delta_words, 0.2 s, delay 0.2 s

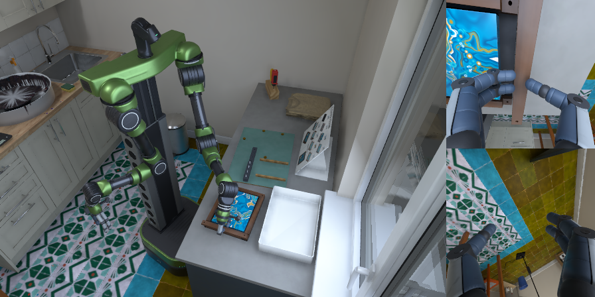R -664 1367 946, 17 94 -29, 75 -32 -58, 84, tips 0 -51 146, 12 50 147, -12 50 147. L -42 1370 915, 0 100 0, -38 0 -93, 14, tips 0 16 129, 12 -16 131, -12 -15 131. Base. Camera 1443, -2 67 74, 100 3 0

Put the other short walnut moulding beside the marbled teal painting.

R right 0 open 1t500500500i500500500m500500500 L right 5 down 11 away 17 tipaway 1 cw 1 tipleft 2 close 14t500494497i500505498m500505498 B500500500
